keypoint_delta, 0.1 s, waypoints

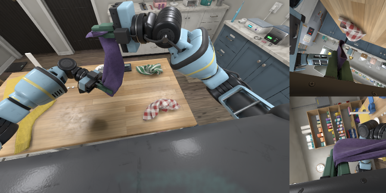R -143 139 342, -96 12 23, 13 99 0, 4. L -161 381 301, 87 36 -33, 27 22 94, 4. Base. Head -10 55. Camera 1381, 0 82 58, 100 0 0

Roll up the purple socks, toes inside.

R500508500499501497499491505 L493499489499500495502501503 B500500500 E504499
